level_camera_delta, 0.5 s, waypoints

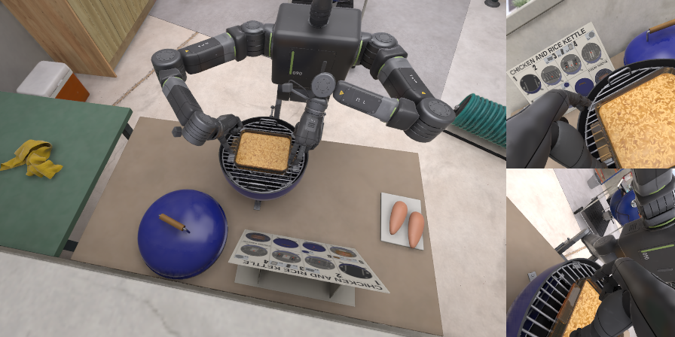R -92 721 487, 33 94 -6, 17 0 99, 57, tips 15 -2 124, 15 96 126, 7 44 74, -10 40 66, -22 39 59. L 119 722 449, -20 98 3, 17 0 99, 96, tips 15 12 123, 24 -106 124, 6 -106 125, -10 -41 66, -21 -39 59. Base. Camera 973, -3 89 45, 100 3 0

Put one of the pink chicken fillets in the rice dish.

R487496496501522503499t500501500i500499500m500500500r500500500l500500500 L558516471500482499472t499479501i500519501m500517500r500500499l501500499 B500500500
